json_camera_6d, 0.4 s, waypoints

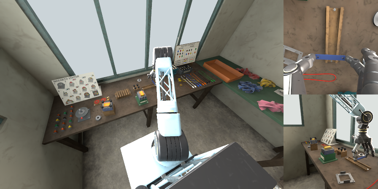R 161 -170 1257, 0 65 76, -37 -71 60, 91, tips 0 -60 176, 30 101 173, 0 54 178, -30 103 172. Camera 925, 0 -65 -76
{"arm": {"position": [0.161, -0.170, 1.257], "rotation": [-0.929, 0.280, -0.240, -0.369, -0.707, 0.604], "gripper": 0.091, "thumb": [0.000, -0.060, 0.176], "index": [0.030, 0.101, 0.173], "middle": [0.000, 0.054, 0.178], "ring": [-0.030, 0.103, 0.172]}}

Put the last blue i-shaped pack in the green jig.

{"arm": {"position": [0.082, -0.156, 1.204], "rotation": [-0.929, 0.280, -0.241, -0.369, -0.703, 0.607], "gripper": 0.076, "thumb": [0.000, -0.048, 0.176], "index": [0.030, 0.094, 0.176], "middle": [0.000, 0.039, 0.177], "ring": [-0.030, 0.095, 0.176]}}
